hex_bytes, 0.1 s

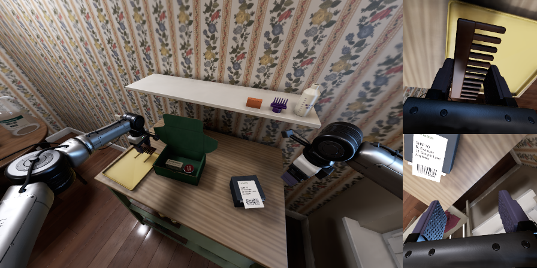R 316 390 256, -1 99 16, 83 -8 55, 80. L -316 534 510, -1 100 1, -41 0 -91, 47. Base. Camera 634, 0 65 76, 100 0 0

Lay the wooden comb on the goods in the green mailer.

8008008008008008002629287E97F07F980C7CF8EE800800800
